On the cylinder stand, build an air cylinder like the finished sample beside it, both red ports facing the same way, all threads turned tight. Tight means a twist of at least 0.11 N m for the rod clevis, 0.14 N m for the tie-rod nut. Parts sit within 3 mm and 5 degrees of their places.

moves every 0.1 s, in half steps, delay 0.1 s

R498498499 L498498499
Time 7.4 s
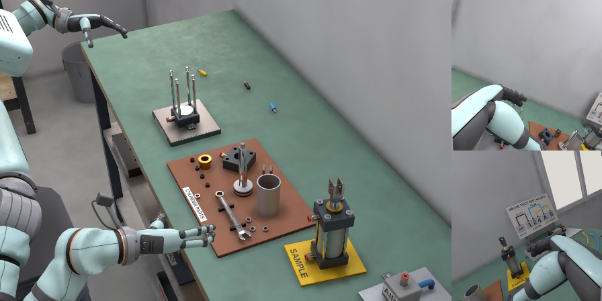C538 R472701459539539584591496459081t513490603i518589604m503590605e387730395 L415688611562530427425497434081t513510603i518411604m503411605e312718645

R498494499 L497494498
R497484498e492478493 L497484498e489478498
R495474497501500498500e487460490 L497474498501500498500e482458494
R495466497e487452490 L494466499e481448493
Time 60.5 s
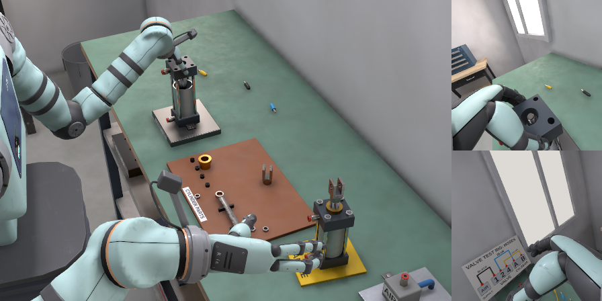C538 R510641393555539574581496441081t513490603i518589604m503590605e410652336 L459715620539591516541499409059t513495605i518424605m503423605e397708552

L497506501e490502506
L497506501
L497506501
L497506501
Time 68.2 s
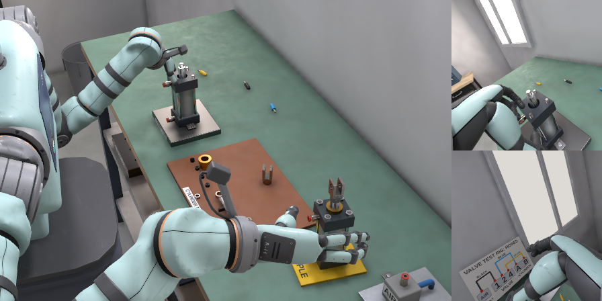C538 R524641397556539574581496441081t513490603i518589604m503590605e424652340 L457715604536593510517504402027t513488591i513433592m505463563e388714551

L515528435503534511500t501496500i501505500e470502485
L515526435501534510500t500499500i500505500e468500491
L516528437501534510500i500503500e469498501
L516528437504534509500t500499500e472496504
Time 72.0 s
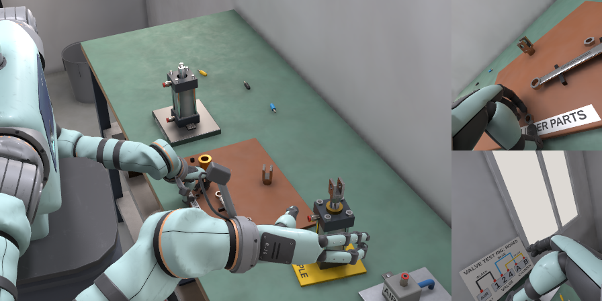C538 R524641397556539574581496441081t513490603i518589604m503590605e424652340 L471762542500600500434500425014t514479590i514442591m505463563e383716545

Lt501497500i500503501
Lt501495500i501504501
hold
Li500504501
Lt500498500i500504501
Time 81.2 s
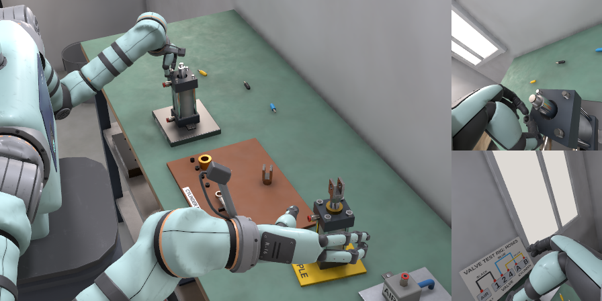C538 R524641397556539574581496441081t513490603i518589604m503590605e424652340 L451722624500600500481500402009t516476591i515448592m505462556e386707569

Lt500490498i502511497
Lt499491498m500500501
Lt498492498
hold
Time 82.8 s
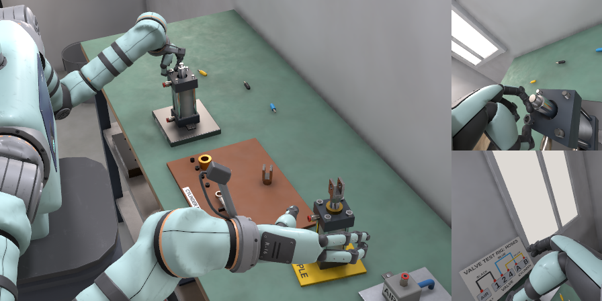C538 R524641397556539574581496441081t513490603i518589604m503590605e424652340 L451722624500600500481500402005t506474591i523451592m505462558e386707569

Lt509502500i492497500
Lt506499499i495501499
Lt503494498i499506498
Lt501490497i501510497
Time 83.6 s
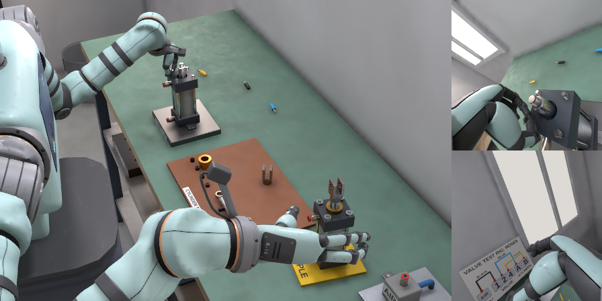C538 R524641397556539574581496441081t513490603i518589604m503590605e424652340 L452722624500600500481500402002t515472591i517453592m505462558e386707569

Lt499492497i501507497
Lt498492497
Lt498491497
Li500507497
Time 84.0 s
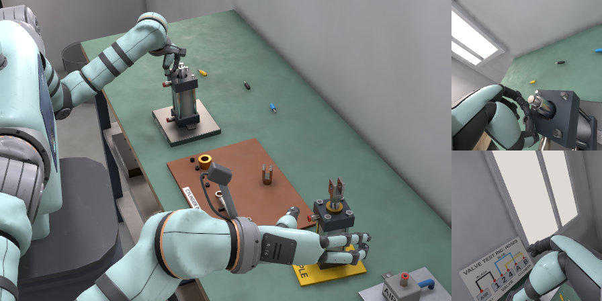C538 R525641397556539574581496441081t513490603i518589604m503590605e424652340 L452722624500600500481500402001t513472591i519454592m505462558e386707569

hold
Lt496499500i503500500
Lt495501499i503497500
Lt495503499i504495500
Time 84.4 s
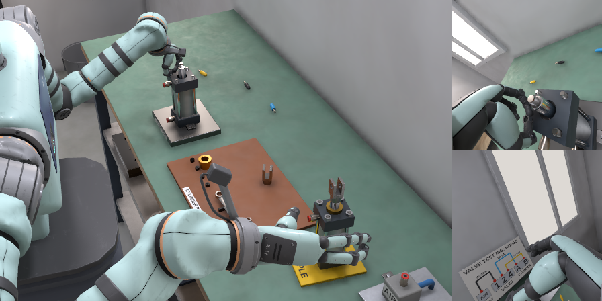C538 R525641396555539574581496441081t513490603i518589604m503590605e424652340 L452722624500600500481500402000t510471591i521456592m505462558e386707569

Lt497502499i502495500
Lt502502500i498495500
Lt508503500i494496500
Lt510503500i492497500
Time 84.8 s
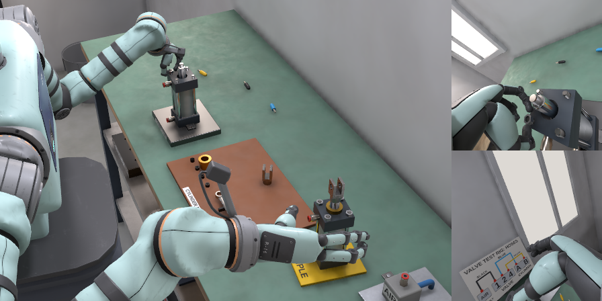C538 R524641397556539574581496441081t513490603i518589604m503590605e424652340 L451722624500600500481500402006t507474591i522449592m505462558e386707569

Lt508501500i494500500
Lt504497499i497504499
Lt501491498i500509498
Lt500489497i501511497
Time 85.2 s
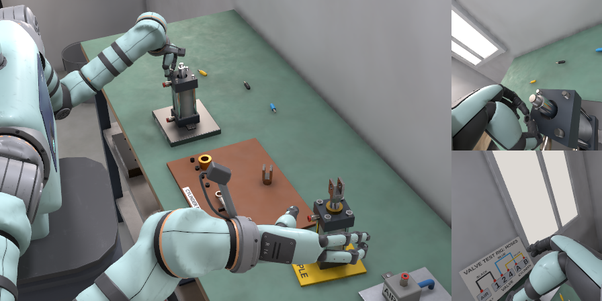C538 R524641397556539574581496441081t513490603i518589604m503590605e424652340 L451722624500600500481500402006t516475590i516450591m505462558e386707569

Lt498491498
hold
Li502508496
Lt498492497
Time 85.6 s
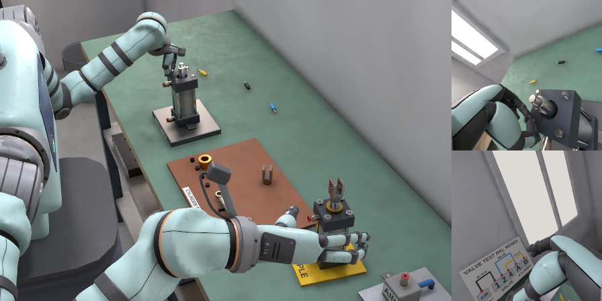C538 R524641397556539574581496441081t513490603i518589604m503590605e424652340 L452722624500600500481500402003t515473591i515452592m505462558e386707569

Lt498491496
Li502508496
Lt499490496
Li501508496
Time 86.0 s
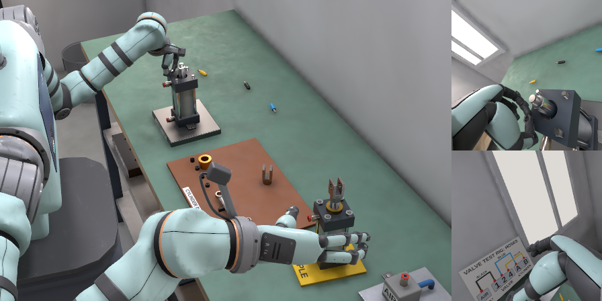C538 R524641397556539574581496441081t513490603i518589604m503590605e424652340 L451722624500600500481500402002t511472591i519453592m505462558e386707569

Li499508496
Lt498500500i502499500
Lt497502500i503496501
Lt497503500
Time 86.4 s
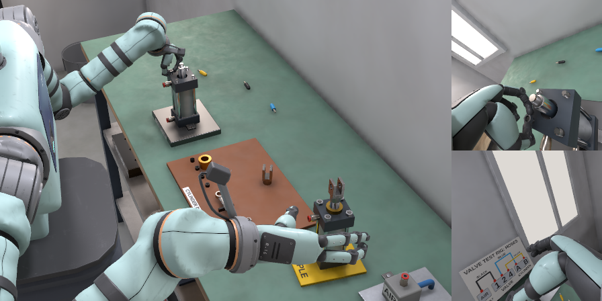C538 R524641397556539574581496441081t513490603i518589604m503590605e424652340 L451722624500600500481500402001t508472591i523454592m505462558e386707569

L499498502t501503500i500495500
Lt506503500i495496500
Lt509503500i491496500
Lt509501500i492499500
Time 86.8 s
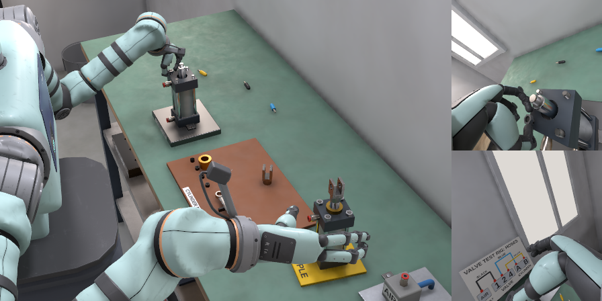C538 R524641397556539574581496441081t513490603i518589604m503590605e424652340 L451722624500600500481500402007t509475591i521449592m505462558e386707569

Lt506498499i496502499
Lt502493498i499507498
Lt500490497i501510497
Lt498491498i501510497
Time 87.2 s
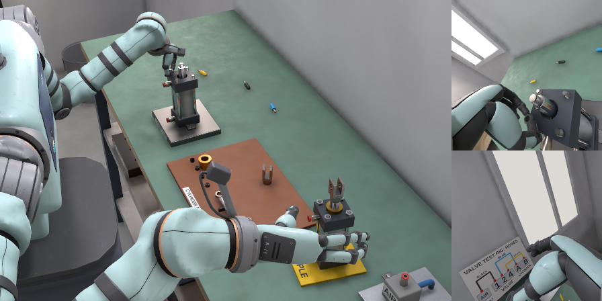C538 R524641397556539574581496441081t513490603i518589604m503590605e424652340 L451722624500600500481500402005t516474591i515450592m505462558e386707569

hold
Lt498492497i502508496
hold
Lt499491496
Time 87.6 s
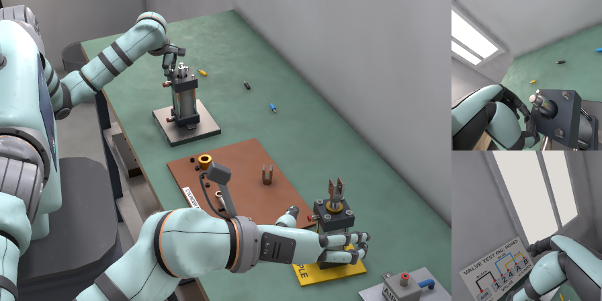C538 R524641397556539574581496441081t513490603i518589604m503590605e424652340 L451722624500600500481500402003t514473591i515452592m505462558e386707569

Lt499491496i502508496
hold
Lt500490496i501509496
hold
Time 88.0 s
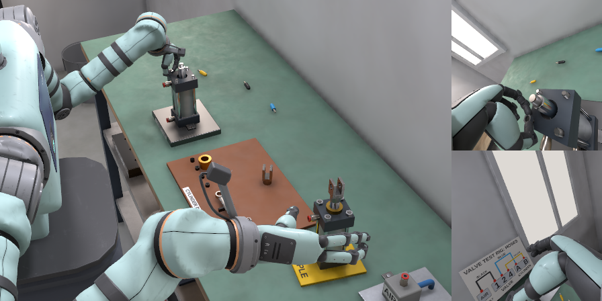C538 R524641397556539574581496441081t513490603i518589604m503590605e424652340 L451722624500600500481500402001t511472591i520453592m505462558e386707569

Lt497499500i502501500
Lt497501500i503497500
Lt496503500i503496500
Lt499503500i501496500
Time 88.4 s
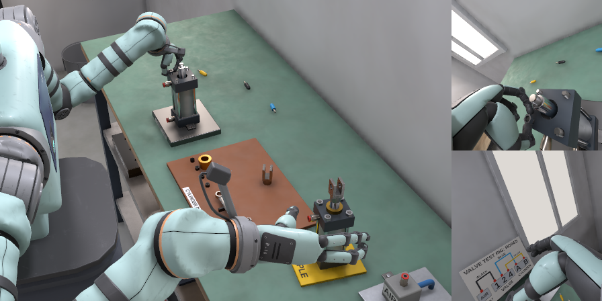C538 R524641397556539574581496441081t513490603i518589604m503590605e424652340 L451722624500600500481500402001t507472591i523454592m505462558e386707569

Lt504503500i497496500
Lt509503500i493496500
Lt510502500i492497500
Lt507500499i494500499
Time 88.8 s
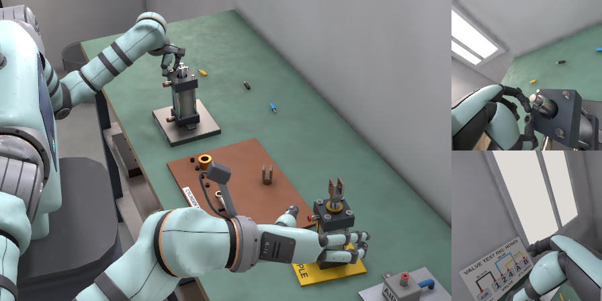C538 R524641397556539574581496441081t513490603i518589604m503590605e424652340 L451722624500600500481500402008t512476591i519448592m505462558e386707569

Lt503495498i498506498
Lt501491497i500510497
Lt500490497i501510497
Lt498491498i501509497
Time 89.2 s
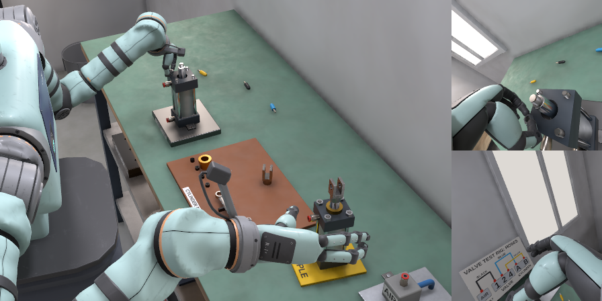C538 R524641397556539574581496441081t513490603i518589604m503590605e424652340 L451722624500600500481500402005t516474590i515451591m505462558e386707569

hold
Lt498491497i502509496
Lt498492497
Lt498491497i503508496
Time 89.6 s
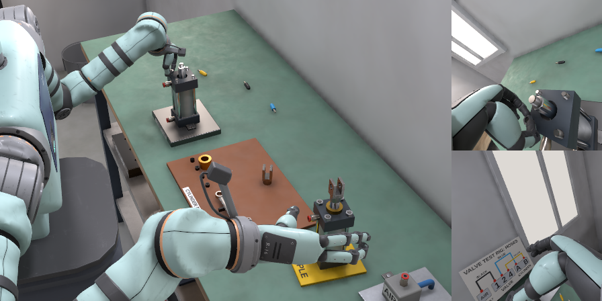C538 R525641397556539574581496441081t513490603i518589604m503590605e424652340 L452722624500600500481500402002t515472591i516452592m505462558e386707569

Li502508496
Lt498491497
Lt499491497
hold
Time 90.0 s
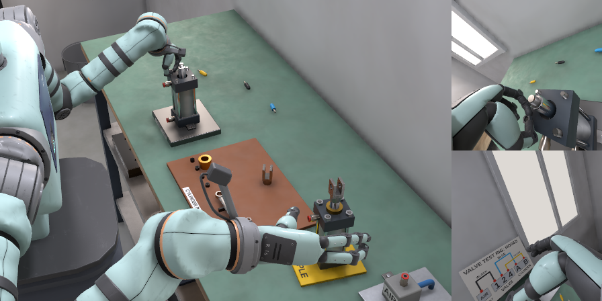C538 R525641397556539574581496441081t513490603i518589604m503590605e424652340 L452722624500600500481500402000t512471591i520455592m505462558e386707569

Lt496501499i504498500
Lt494503499i504496500
Lt496503499i504496500
Lt501503500i500495500
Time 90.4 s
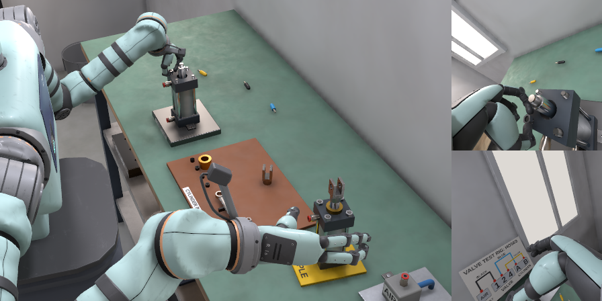C538 R524641397555539574581496441081t513490603i518589604m503590605e424652340 L451722624500600500481500402003t507473591i523453592m505462558e386707569

Lt507503500i495496500
Lt509502500i491496500
Lt508501500i493499500
Lt504497499i496503499
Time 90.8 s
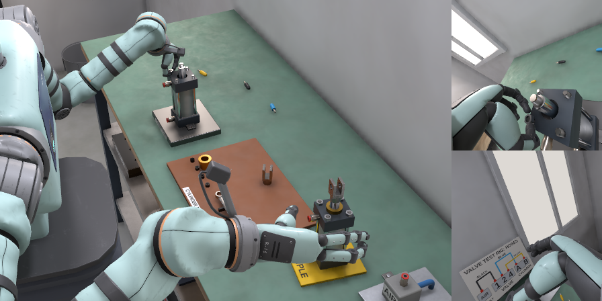C538 R524641397556539574581496441081t513490603i518589604m503590605e424652340 L451722624500600500481500402008t513476591i518447592m505462558e386707569

Lt502493498i500509498
Lt500490497i501511497
Lt498491498
hold
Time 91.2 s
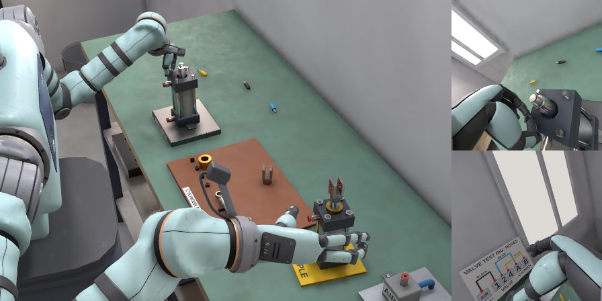C538 R524641397556539574581496441081t513490603i518589604m503590605e424652340 L451722624500600500481500402004t516473590i515452592m505462558e386707569

Li502508496
hold
Lt498491496
Li502509496
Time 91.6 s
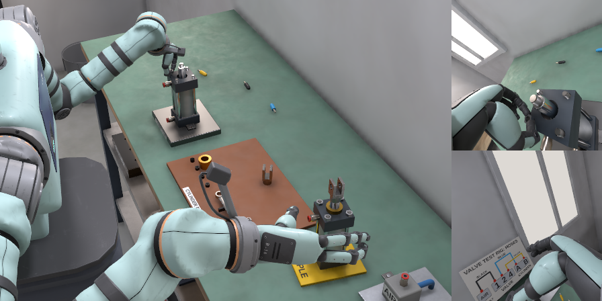C538 R524641397556539574581496441081t513490603i518589604m503590605e424652340 L451722624500600500481500402003t514473591i516452592m505462558e386707569

Lt498490496
hold
Li499508496
Lt498499500i503500500
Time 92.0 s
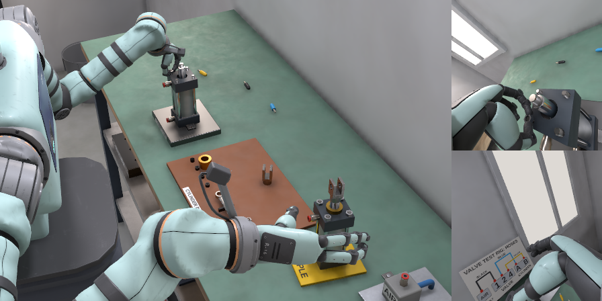C538 R524641397556539574581496441081t513490603i518589604m503590605e424652340 L451722624500600500481500402001t510471591i520454592m505462558e386707569

Lt496502500i503497500
Lt496503500i503496500
Lt500503500i501496500
Lt505503500i496496500
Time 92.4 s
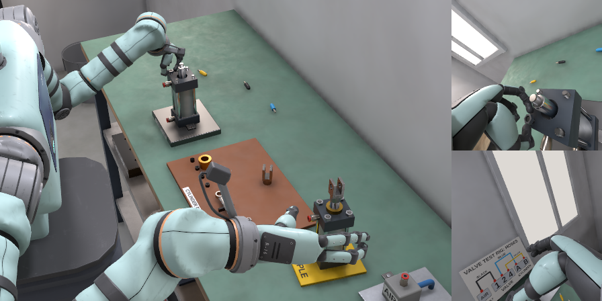C538 R524641397556539574581496441081t513490603i518589604m503590605e424652340 L451722624500600500481500402004t506473591i524451592m505462558e386707569

Lt509503500i492496500
Lt509502500i491498500
Lt506499499i495502499
Lt503494498i499507498
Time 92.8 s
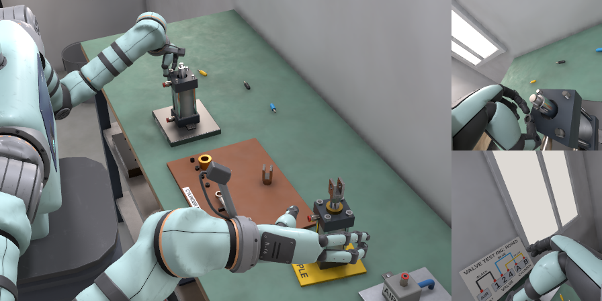C538 R524641397556539574581496441081t513490603i518589604m503590605e424652340 L451722624500600500481500402009t515476591i516447592m505462558e386707569

Lt501490497i501510497
Lt499491498i502510497
hold
Lt498491497
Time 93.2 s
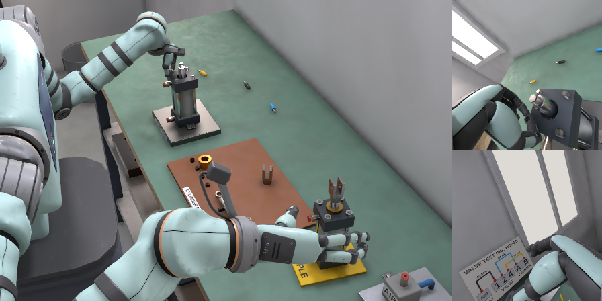C538 R524641397556539574581496441081t513490603i518589604m503590605e424652340 L451722624500600500481500402004t515474591i516451592m505462558e386707569

hold
Lt499491497i501508496
hold
Lt499490496i501509496
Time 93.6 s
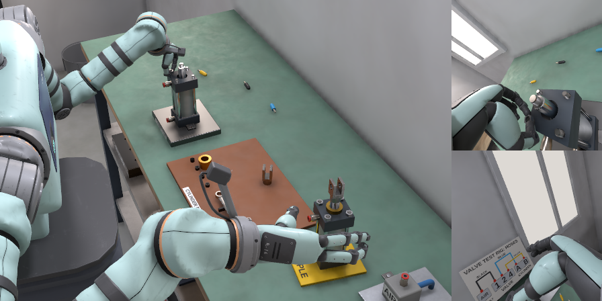C538 R524641397556539574581496441081t513490603i518589604m503590605e424652340 L451722624500600500481500402003t513473591i517452592m505462558e386707569

Li501509496
Lt500490496
Lt498498499i503502499
Lt497501500i503498500
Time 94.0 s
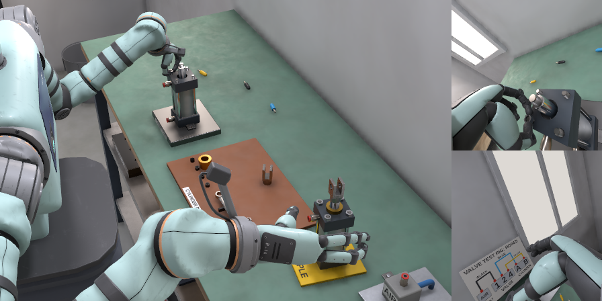C538 R524641397556539574581496441081t513490603i518589604m503590605e424652340 L451722624500600500481500402000t509471591i521454592m505462558e386707569

Lt496503500i503496500
Lt498502500
Lt503503500i498496500
Lt508503500i494496500
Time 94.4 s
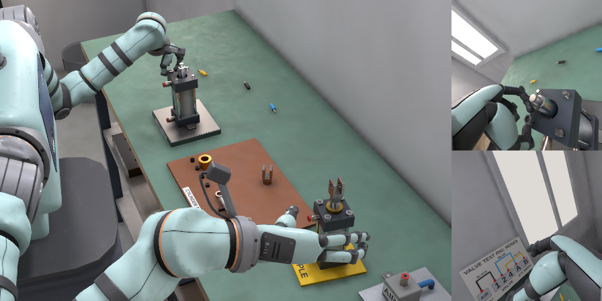C538 R524641397556539574581496441081t513490603i518589604m503590605e424652340 L451722624500600500481500402004t506474591i524451592m505462558e386707569

Lt510503500i491497500
Lt507500500i493500500
Lt504496499i497505499
Lt501492497i500509497
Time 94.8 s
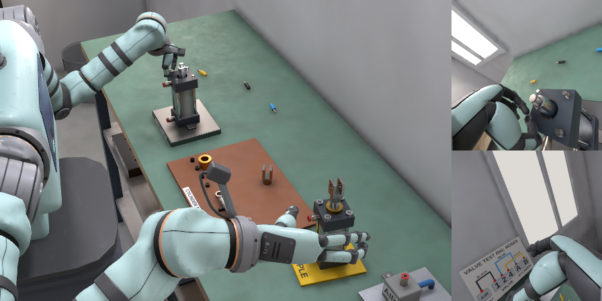C538 R524641397556539574581496441081t513490603i518589604m503590605e424652340 L451722624500600500481500402008t516476591i515448592m505462558e386707569

Lt501490497i502510497
Lt499491497
Lt498492497
Lt498492497i501507496
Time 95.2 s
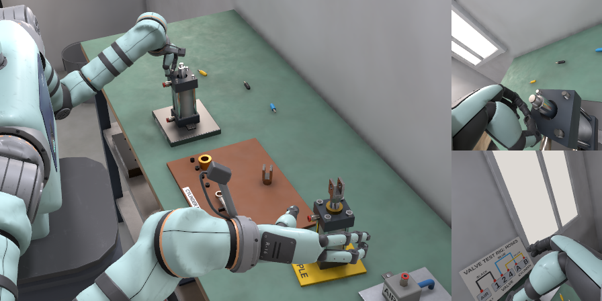C538 R524641397556539574581496441081t513490603i518589604m503590605e424652340 L452722624500600500481500402002t516472591i517453592m505462558e386707569

Lt498492497i501507496
Lt498492497
Lt498492497i501508496
Lt498491497
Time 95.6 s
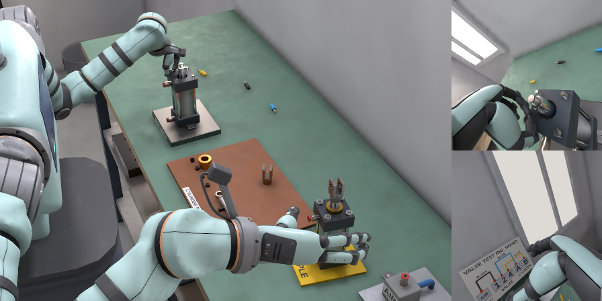C538 R525641397556539574581496441081t513490603i518589604m503590605e424652340 L452722624500600500481500402001t513472591i518453592m505462558e386707569

hold
Lt500491497
Lt497500500i502498501
Lt495503500i503495501
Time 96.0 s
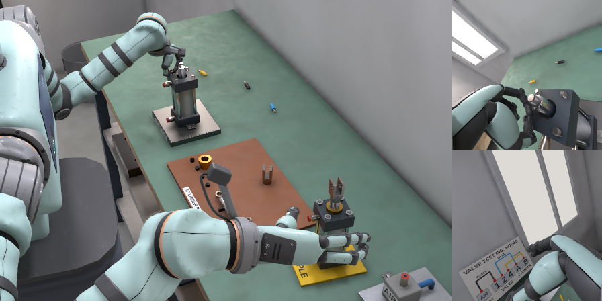C538 R524641397556539574581496441081t513490603i518589604m503590605e424652340 L452722624500600500481500402000t510471591i521456592m505462558e386707569

Li503495500
Lt500503499i500495499
Lt505503500i495496500
Lt509503500i492496500
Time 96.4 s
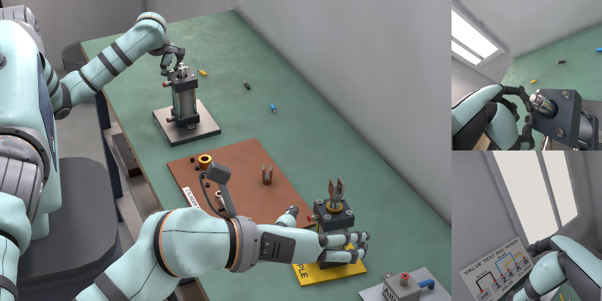C538 R524641397555539574581496441081t513490603i518589604m503590605e424652340 L451722624500600500481500402004t506474591i524451592m505462558e386707569

Lt508501500i492499500
Lt506498499i496502499
Lt502494498i499507498
Lt501490497i501510497
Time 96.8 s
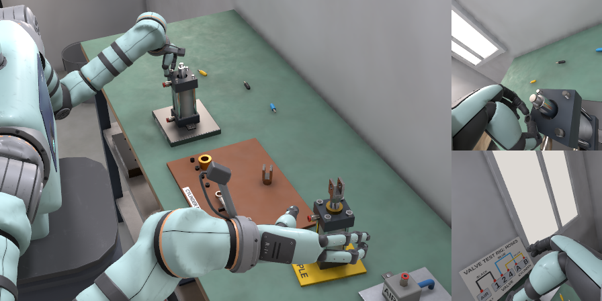C538 R524641397556539574581496441081t513490603i518589604m503590605e424652340 L451722624500600500481500402007t516475591i515449591m505462558e386707569

Lt499491497i501509497
hold
Lt498492497
Li502509496
Lt498491497
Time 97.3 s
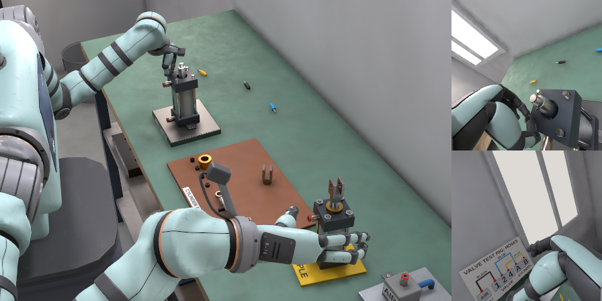C538 R524641397556539574581496441081t513490603i518589604m503590605e424652340 L451722624500600500481500402003t515473591i515451592m505462558e386706569

Lt498491497i503509496
Lt498490497
Li501509496
Li499509496
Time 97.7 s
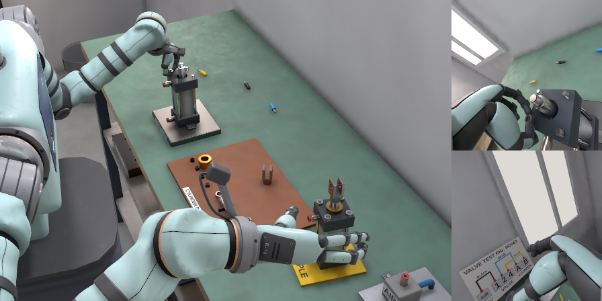C538 R524641397556539574581496441081t513490603i518589604m503590605e424652340 L451722624500600500481500402002t511472591i520452592m505462558e386707569

Lt497498499i502502499
Lt496501499i503499499
Lt496502500i503497500
Lt499503500i501496500
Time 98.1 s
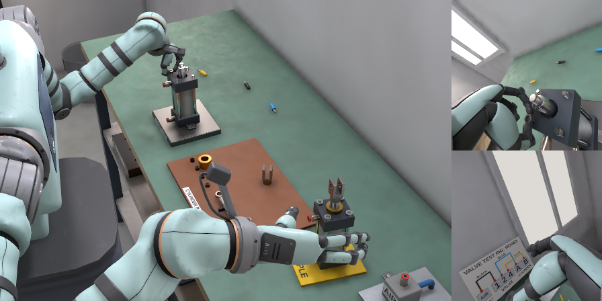C538 R524641397556539574581496441081t513490603i518589604m503590605e424652340 L451722624500600500481500402002t507472591i523453592m505462558e386707569

Lt504503500i497496500
Lt508503500i493496500
Lt509502500i491497500
Lt506500499i494500499
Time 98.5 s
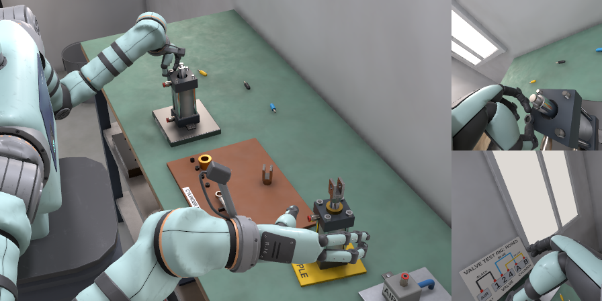C538 R524641397556539574581496441081t513490603i518589604m503590605e424652340 L451722624500600500481500402008t511476591i519448592m505462558e386707569

Lt503496498i498506498
Lt501491497i501510497
Lt501490497i502510497
Lt499491498i502509497
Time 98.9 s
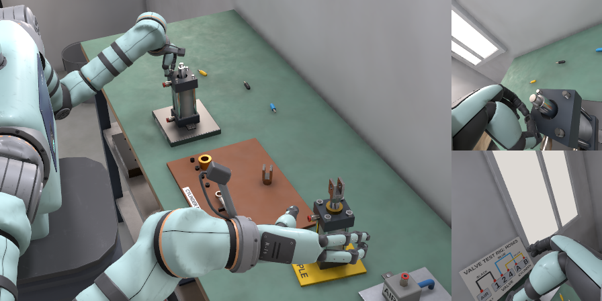C538 R524641397556539574581496441081t513490603i518589604m503590605e424652340 L451722624500600500481500402005t516474590i515451591m505462558e386707569

hold
Lt498491497
hold
Lt499491497
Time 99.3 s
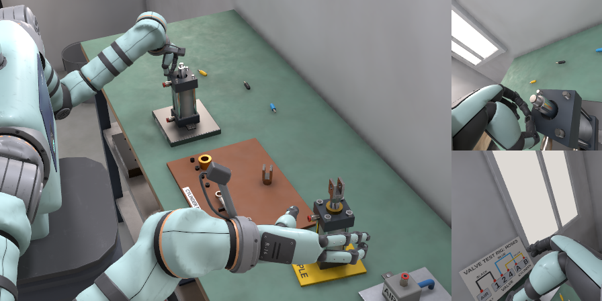C538 R524641397556539574581496441081t513490603i518589604m503590605e424652340 L451722624500600500481500402003t513473591i517452592m505462558e386706569

Lt499490496i501509496
hold
Li501509496
Lt501490497
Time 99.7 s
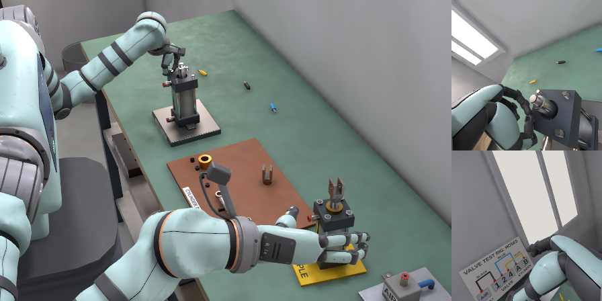C538 R524641397556539574581496441081t513490603i518589604m503590605e424652340 L451722624500600500481500402002t511472591i519452593m505462558e386707569

Lt497500500i504500500
Lt495502500i503497500
Lt497503500
Lt502503500i499496500
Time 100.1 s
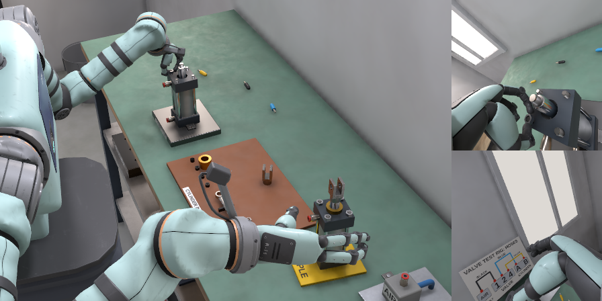C538 R524641397556539574581496441081t513490603i518589604m503590605e424652340 L451722624500600500481500402002t506472591i524452592m505462558e386707569

Lt507503500i494496500
Lt510503500i492496500
Lt508501499i493499499
Lt504498499i496503499
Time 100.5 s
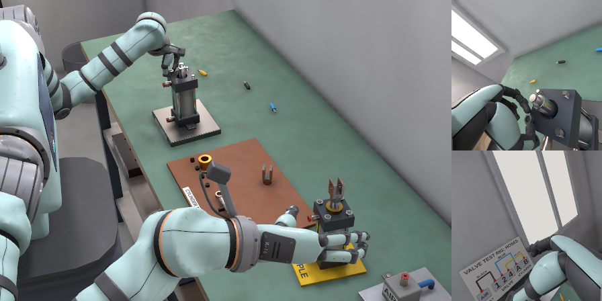C538 R524641397556539574581496441081t513490603i518589604m503590605e424652340 L451722624500600500481500402009t513476591i518448592m505462558e386707569

Lt501493498i499508498
Lt500490498i501511497
Lt499491498
Li502509496
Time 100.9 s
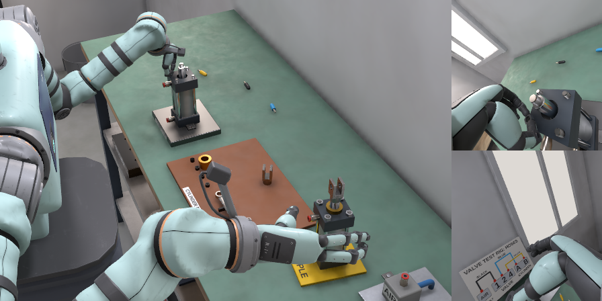C538 R524641397556539574581496441081t513490603i518589604m503590605e424652340 L451722624500600500481500402005t516474591i515451592m505462558e386707569

Lt498491497
hold
Lt499490496i502509495
Lt499490496
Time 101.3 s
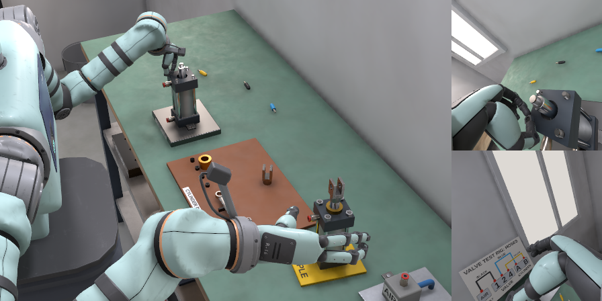C538 R524641397556539574581496441081t513490603i518589604m503590605e424652340 L452722624500600500481500402004t513473591i516451593m505462558e386706569

hold
Lt500490497i500509496
hold
Lt498499500i503501500
